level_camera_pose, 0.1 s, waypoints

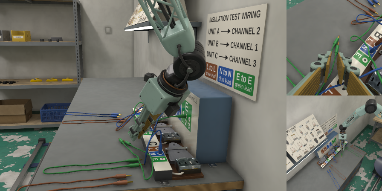R -18 336 814, -42 80 44, 73 0 68, 17. Base. Camera 404, 0 24 97, 100 -1 0
R495584453458580544573500568017 B500500500

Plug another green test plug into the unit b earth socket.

R494586457458580543572500570017
